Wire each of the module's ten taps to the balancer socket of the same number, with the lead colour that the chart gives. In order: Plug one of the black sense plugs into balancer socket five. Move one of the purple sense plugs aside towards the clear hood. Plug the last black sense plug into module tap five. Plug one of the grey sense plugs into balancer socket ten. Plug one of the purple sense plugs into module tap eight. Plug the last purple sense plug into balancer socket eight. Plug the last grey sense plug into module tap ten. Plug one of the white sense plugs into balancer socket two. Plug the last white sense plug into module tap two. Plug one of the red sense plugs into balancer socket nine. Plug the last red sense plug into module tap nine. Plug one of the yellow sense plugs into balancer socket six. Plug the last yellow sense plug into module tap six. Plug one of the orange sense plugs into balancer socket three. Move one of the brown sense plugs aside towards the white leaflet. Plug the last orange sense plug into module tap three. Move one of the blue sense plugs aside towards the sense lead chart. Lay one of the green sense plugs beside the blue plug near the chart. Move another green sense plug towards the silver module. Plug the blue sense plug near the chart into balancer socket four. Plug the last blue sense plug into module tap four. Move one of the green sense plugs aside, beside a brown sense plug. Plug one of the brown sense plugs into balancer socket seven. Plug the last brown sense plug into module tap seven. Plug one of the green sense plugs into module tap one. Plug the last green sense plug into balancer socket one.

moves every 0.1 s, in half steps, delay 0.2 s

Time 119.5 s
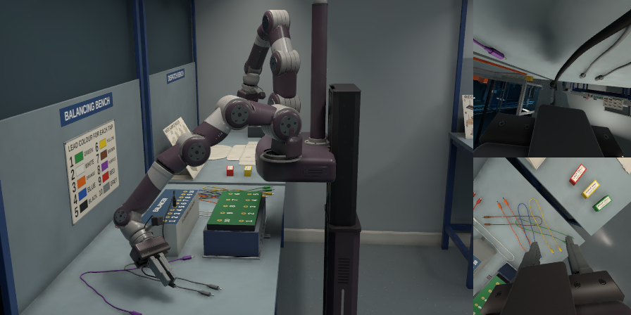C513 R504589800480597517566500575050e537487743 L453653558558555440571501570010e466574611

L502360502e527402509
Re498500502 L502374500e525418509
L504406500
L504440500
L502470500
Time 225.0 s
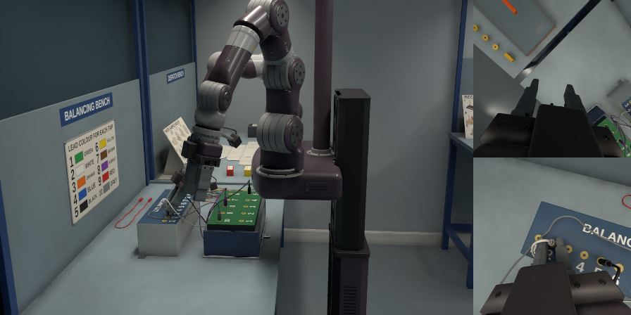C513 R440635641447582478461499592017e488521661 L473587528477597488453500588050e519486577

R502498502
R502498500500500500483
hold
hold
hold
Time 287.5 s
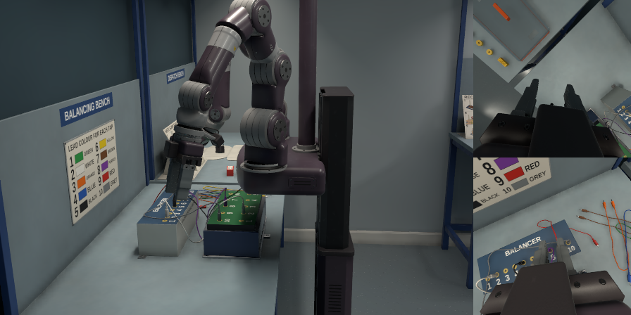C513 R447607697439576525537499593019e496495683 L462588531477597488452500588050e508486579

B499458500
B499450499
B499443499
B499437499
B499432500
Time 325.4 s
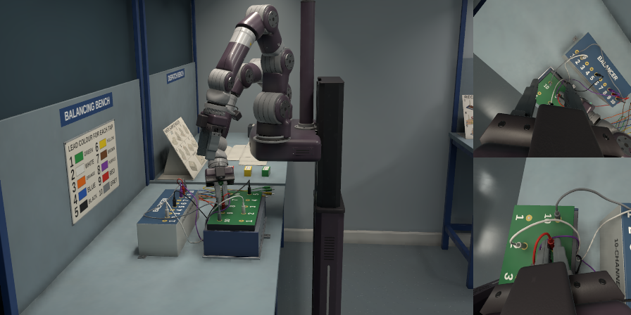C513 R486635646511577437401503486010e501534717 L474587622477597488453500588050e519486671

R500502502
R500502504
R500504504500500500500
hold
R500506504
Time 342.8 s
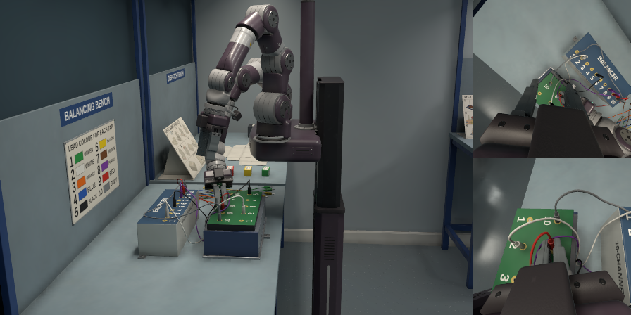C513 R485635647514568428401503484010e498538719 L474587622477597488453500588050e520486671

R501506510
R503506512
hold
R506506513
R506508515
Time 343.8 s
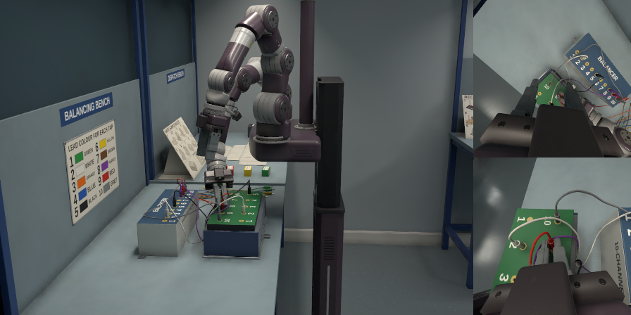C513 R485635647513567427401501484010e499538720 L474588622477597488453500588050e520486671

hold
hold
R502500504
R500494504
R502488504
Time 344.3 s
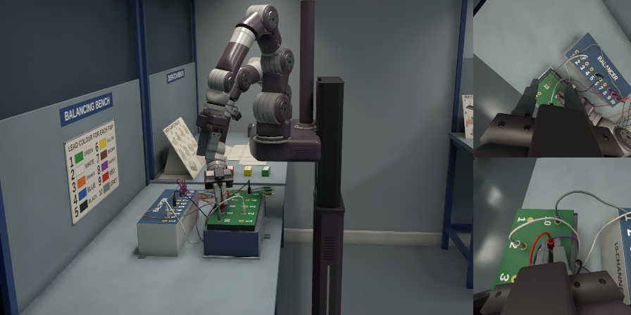C513 R485635647513567427401502484010e499538720 L474587622477597488453500588050e520486671

R502484504
R502484502
hold
R500494500
hold
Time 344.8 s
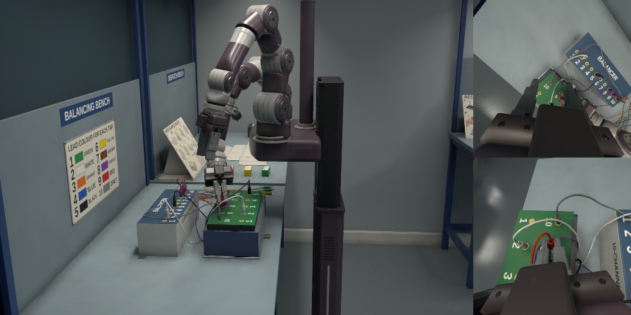C513 R485633647513567427401502484010e499536720 L474587622477597488453500588050e520486671

hold
R500502502498500500500
R500506502496500500500
R498508502496500500500
R498508500496500500500
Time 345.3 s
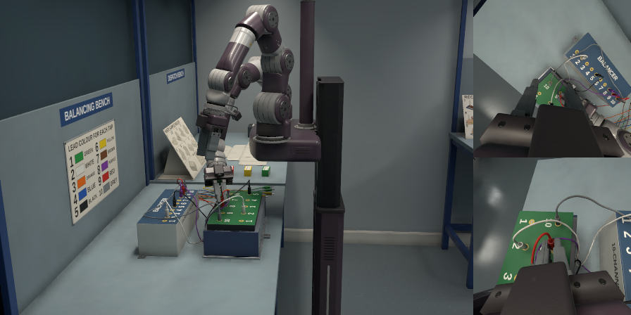C513 R485633647513567427401502484010e499535720 L474587622477597488453500588050e520486671

hold
R500502502
hold
hold
hold
R502500502
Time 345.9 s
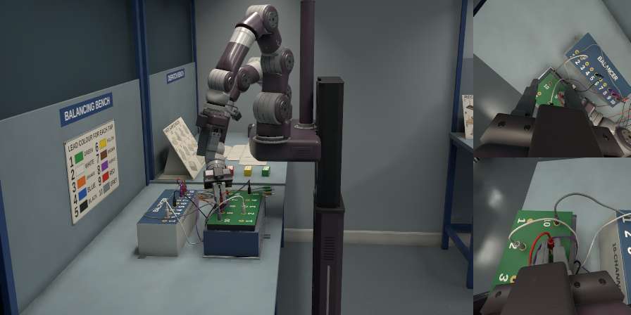C513 R484634647513565425401501484010e498538720 L474587622477597488453500588050e520486671

R502504502
R502506502
R500508502
hold
R500506502
hold
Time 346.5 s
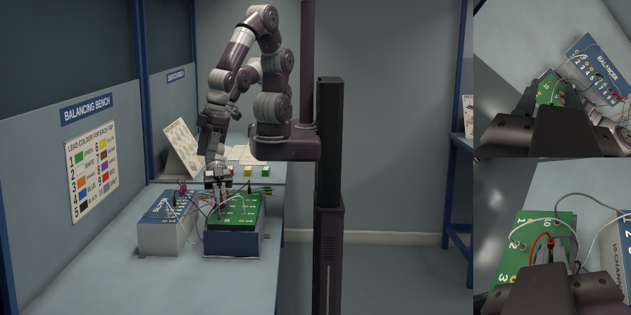C513 R485634647513564425401501483010e498539720 L474587622477597488453500588050e520486671

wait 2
R500504502
R498504504
R500506504
R502506504
hold
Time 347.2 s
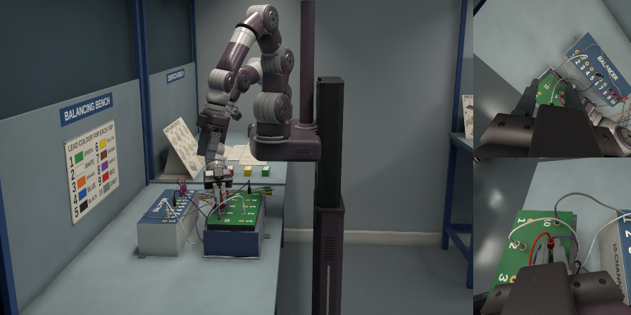C513 R485634647513565425401501484010e498539720 L474587622477597488453500588050e520486671

R504504502
R500504502
R498502502
R498502504
R498504504
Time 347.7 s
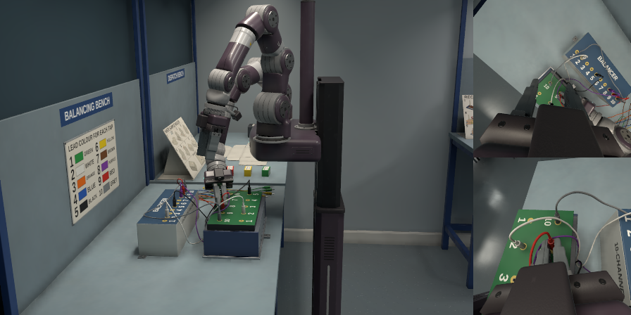C513 R485635647513565425401501484010e498539720 L474587622477597488453500588050e520486671

R500504504
R500506504500498500500
hold
R500508502
R502508502500500500500
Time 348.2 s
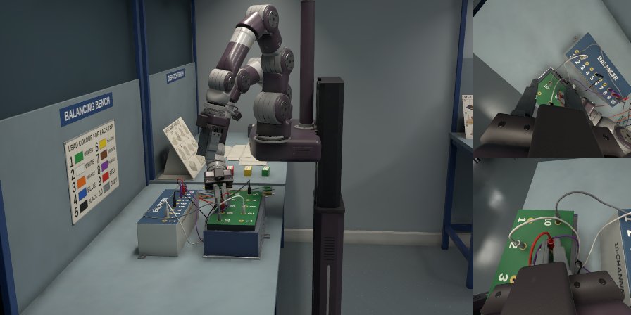C513 R485635647514564425401501483010e498539720 L474587622477597488453500588050e520486671

R502508502500500498500
hold
hold
R502506502500500500500
hold
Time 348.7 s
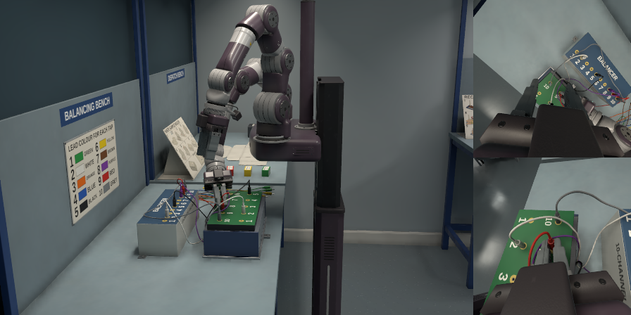C513 R485635647515563424402502482010e497540720 L474587622477597488453500588050e519486671

hold
R504504500
hold
R500504500
hold
R502506502
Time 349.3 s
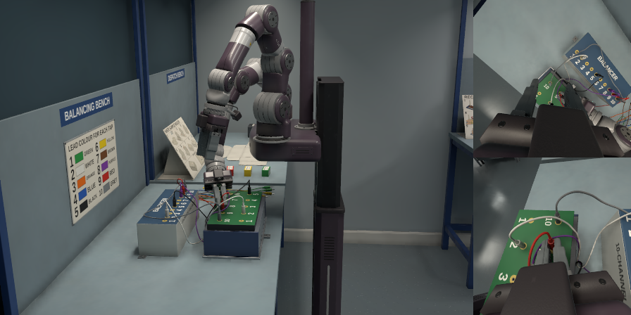C513 R485635647515563424402502482010e497540720 L474587622477597488453500588050e520486671

R502504502
hold
R502504504
R504506503
R506504501
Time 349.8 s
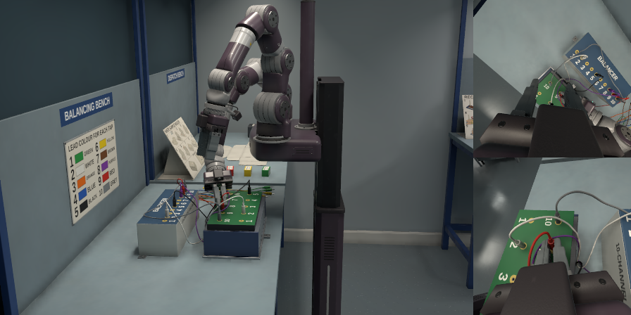C513 R485635647515563424402502482010e497540720 L474587622477597488453500588050e520486671

hold
R506506499
hold
R506506497
hold
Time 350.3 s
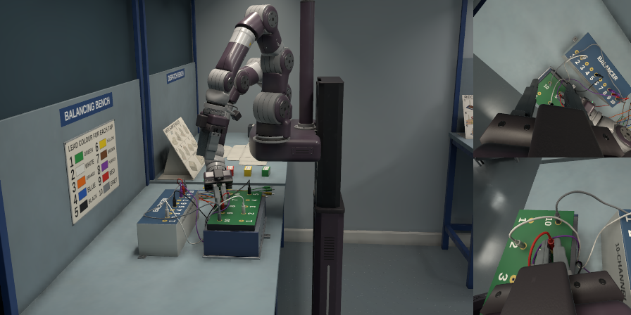C513 R485635647515563424402502482010e497540720 L473587622477597488453500588050e520486671

R505504495
R503504494
R501506494
R502504496
R500504496
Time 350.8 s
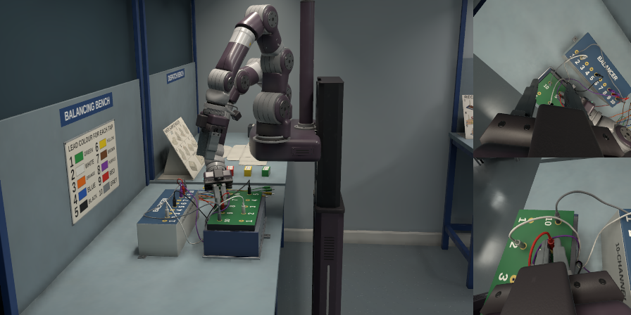C513 R485635647515563424402502482010e497540720 L474587622477597488453500588050e519486671

R499504494
R498504496
R496504498
hold
R498502500
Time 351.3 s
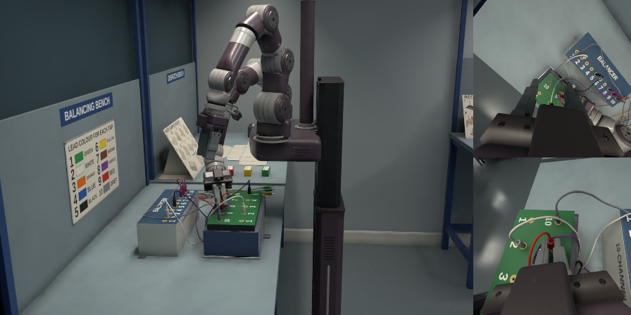C513 R485635647516563424402503482010e497540720 L474587622477597488453500588050e520486671

R498502502
R496504502
R498504504
R501504506
hold
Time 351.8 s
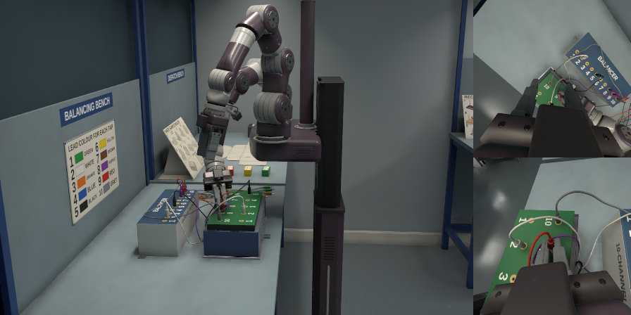C513 R485635647516563424402503482010e497540720 L474587622477597488453500588050e520486671

R503504506
R505504505
R507504507
R507506505
R509506505
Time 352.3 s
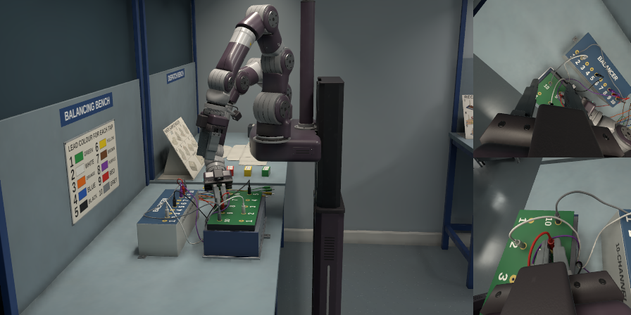C513 R485635647515562423402502482010e497540720 L474587622477597488453500588050e520486671

R510506503
hold
R512506501
R512506499
R512506497
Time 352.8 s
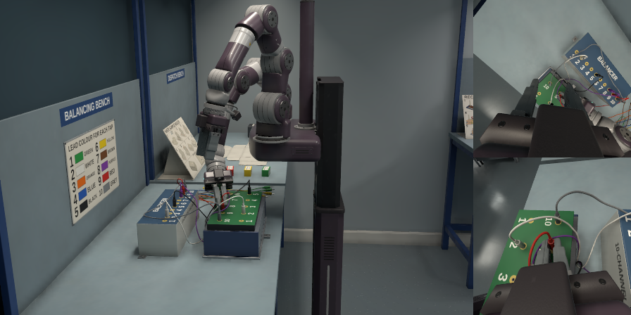C513 R485635647514562423401501483010e498540720 L473587622477597488453500588050e520486671

R511506495
hold
R509506495500500498500
R506506497
R504506500500502498500
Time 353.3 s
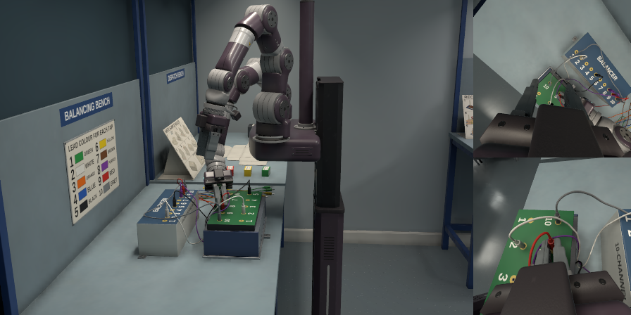C513 R485635647514563424401501483010e498540720 L473587622477597488453500588050e519486671

R500504502500504498500
R500504504
R498504504
R499504506
R499506506
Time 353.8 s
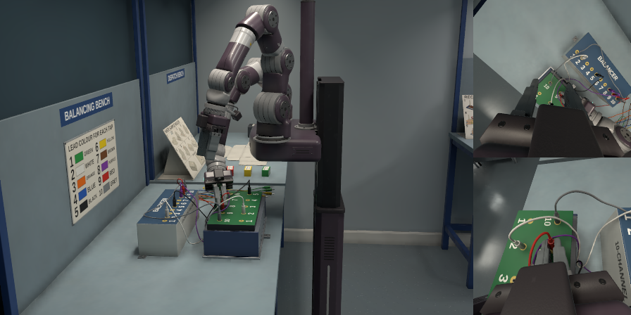C513 R485635647513563423401502485010e498540720 L474587622477597488453500588050e520486671

hold
R498506504
R496506504
R495506505
hold
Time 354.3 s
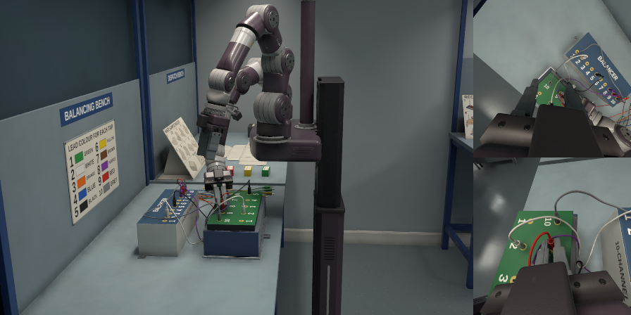C513 R485635647514562423401503485010e497540720 L474587622477597488453500588050e520486671

R493506507
R491504507
R489504507
hold
R498498502500500500500
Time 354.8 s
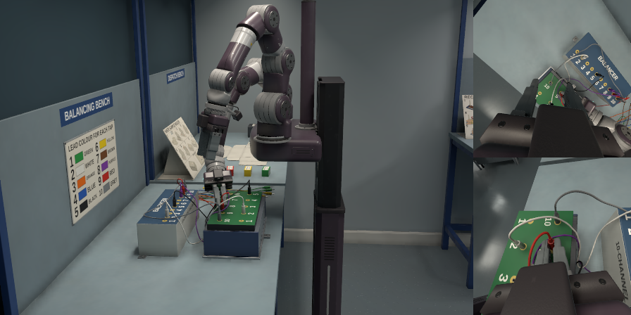C513 R485635647515562423401503484010e497540720 L474587622477597488453500588050e520486671

hold
hold
hold
hold
R497494504
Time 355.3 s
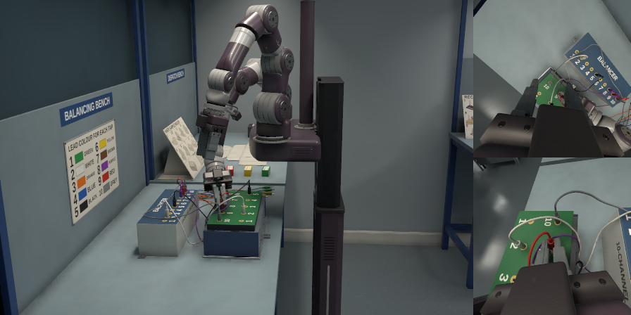C513 R485635647516562423401504484010e497540720 L474587622477597488453500588050e520486671

R497488504
R497484504
R500484502
hold
hold
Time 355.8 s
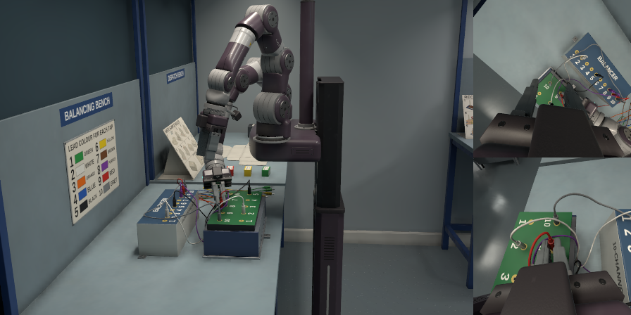C513 R484634647515562423401504484010e497539721 L474587622477597488453500588050e520486671

hold
hold
R504502500506500501500
R505508495512500503500
R505510495515500504500
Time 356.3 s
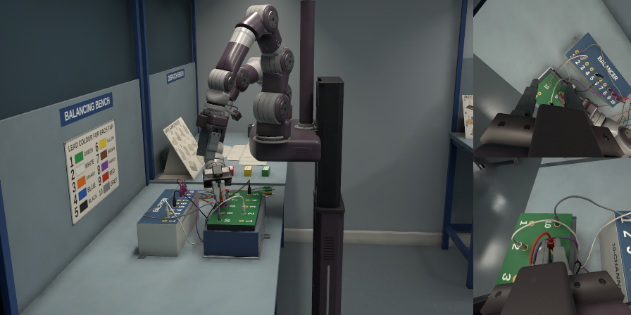C513 R484633647515562423401504484010e497538721 L474587622477597488453500588050e520486671

R503508496515500506500
R502504498
hold
hold
hold
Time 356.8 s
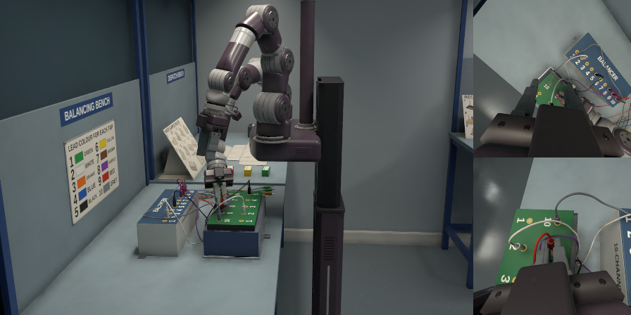C513 R485635646513570430401502484010e499536718 L474587622477597488453500588050e520486671

R502502502
R502504502
hold
R502506502
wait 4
R502504500
R500504500
R500506502
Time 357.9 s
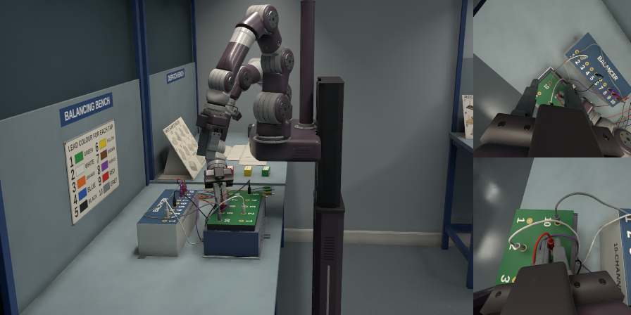C513 R485635646513570430401502484010e499537718 L474587622477597488453500588050e520486671

R500504504
hold
R502506504
hold
R505504505
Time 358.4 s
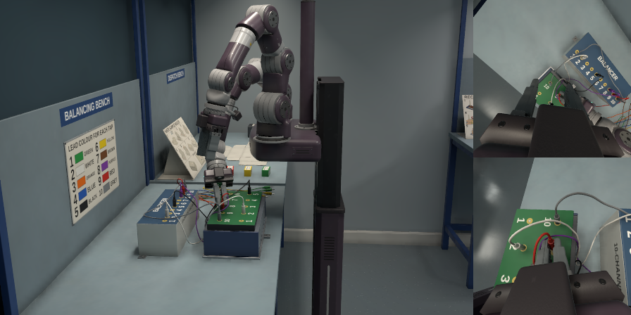C513 R485635646513570430401502484010e499537718 L474587622477597488453500588050e520486671

R504504503
R506506501
hold
R504506500
R504506498
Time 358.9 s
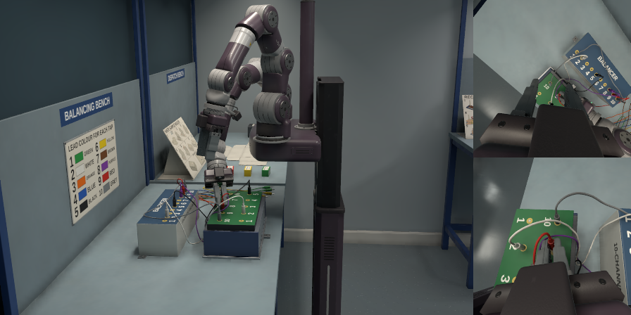C513 R485635646512570430401502484010e499536718 L474587622477597488453500588050e520486671

hold
R503506496
R502506496
R500504496
R498504498
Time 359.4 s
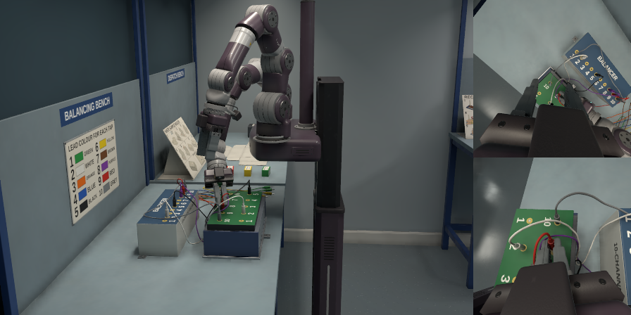C513 R485635646512570430401502484010e499536718 L474587622477597488453500588050e519486671

R498504500
R496504502
R494504503
R495504507
R497504508
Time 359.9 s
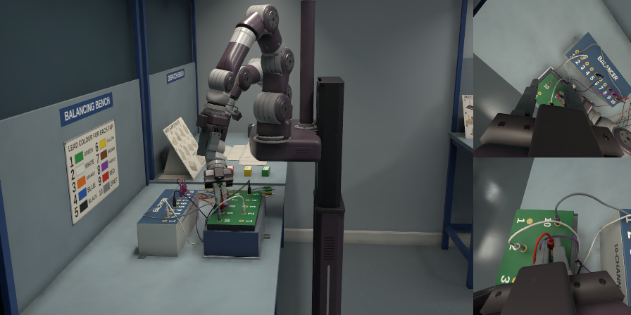C513 R485635645513570430401502484010e499537718 L474587622477597488453500588050e520486671

R501504508
R503504508
R505504509
R509506509
R511506507
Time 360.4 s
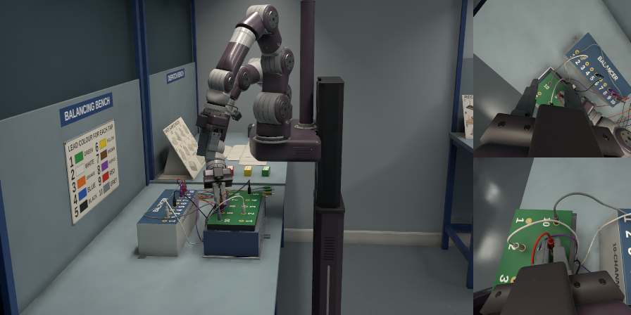C513 R484635646513570429401502484010e499537719 L474587622477597488453500588050e520486671

R506504503
R500504504
R500506504502500500500
hold
hold
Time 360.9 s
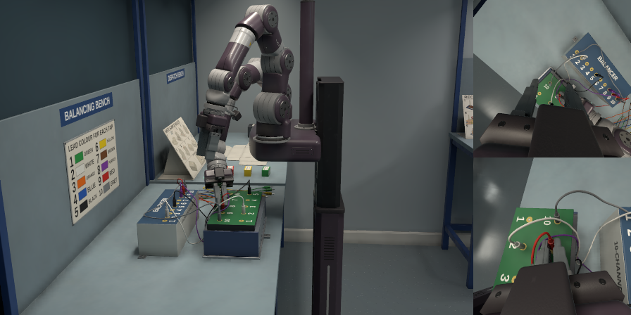C513 R485635646512570430401502484010e499537719 L474587622477597488453500588050e520486671

R500508504
R502508504500500500500
R502510504
R502508502500500498500
hold
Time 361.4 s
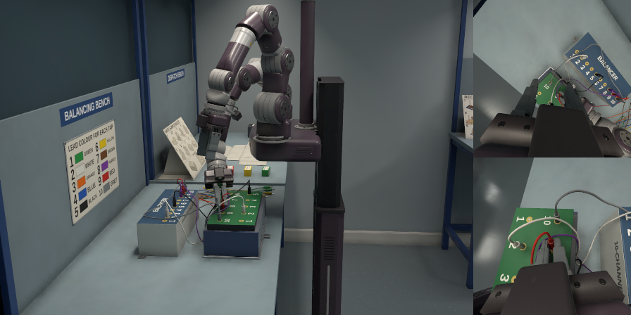C513 R485635646512569429401501484010e499537719 L474587622477597488453500588050e520486671

hold
R502506502
R502506502500500500500
R504506502
R504504500
R502504500
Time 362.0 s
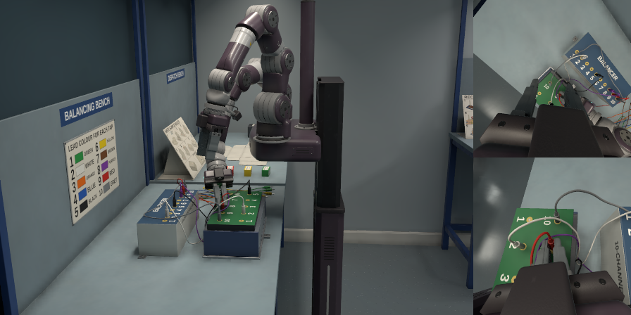C513 R485635646513569428401502484010e499537719 L474587622477597488453500588050e520486671

R500504500
R500504502
hold
R502506502
R502504504
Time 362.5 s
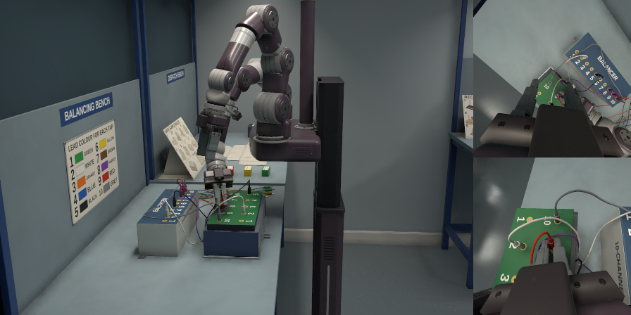C513 R485635646513569428401503484010e498537719 L474587622477597488453500588050e520486671

hold
R504504503
R506506501
hold
hold
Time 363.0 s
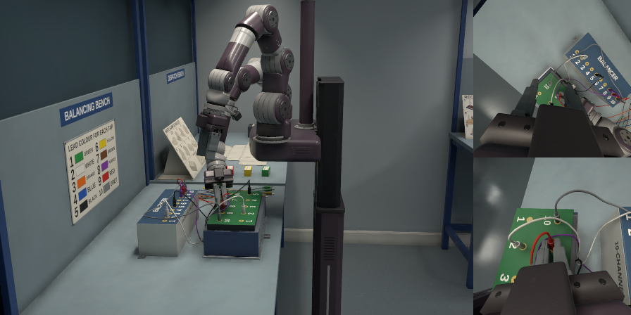C513 R485635646513568428401502484010e499537719 L474587622477597488453500588050e520486671

R506504499
R506506497
hold
R503504496
hold
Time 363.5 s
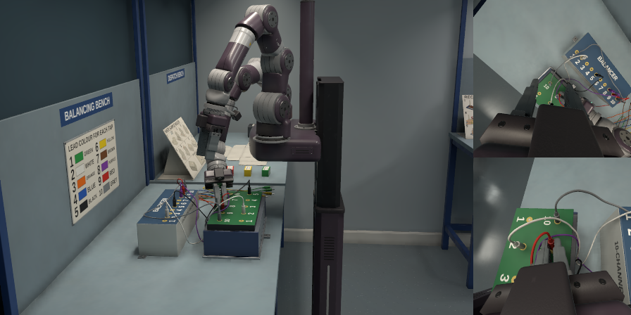C513 R485635646513569429401502485010e499537719 L473587622477597488453500588050e519486671

R502506496
R500504496
hold
R498504496
R498504498
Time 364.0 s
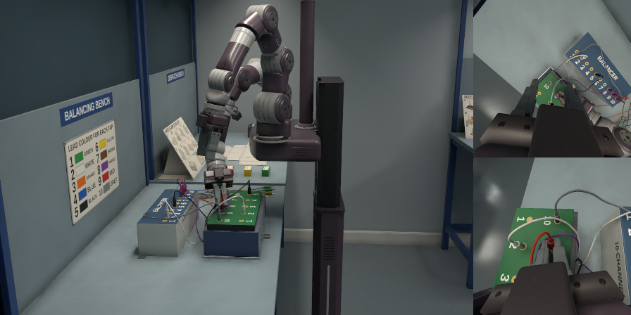C513 R485635646513569429401503484010e499537718 L474587622477597488453500588050e519486671

R496504500
hold
hold
R496502504
R498502504
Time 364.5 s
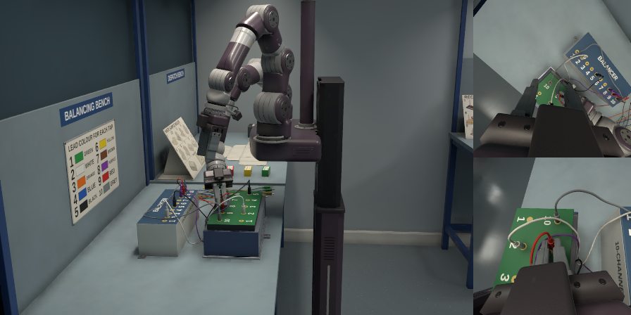C513 R485635646514569429401503484010e498538719 L474587622477597488453500588050e520486671

R499504506
R501504506
R503504508
hold
R505506507
